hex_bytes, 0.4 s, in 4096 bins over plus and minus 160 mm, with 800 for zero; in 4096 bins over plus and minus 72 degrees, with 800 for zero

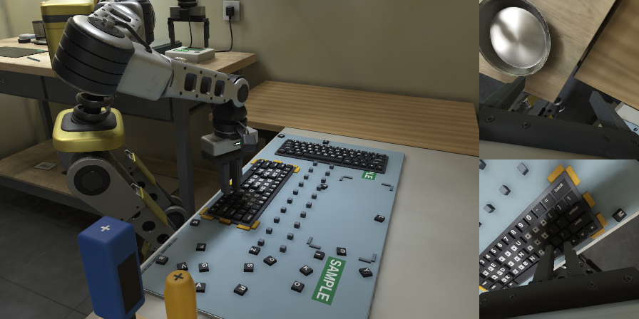R -20 409 732, 0 100 0, -79 0 -61, 18. L -174 217 1403, 0 100 0, 98 0 -19, 110. Base. Camera 452, 0 43 90, 100 0 0

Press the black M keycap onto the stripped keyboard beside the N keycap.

942BD48058077FEC24D61800800800800800800000800800800
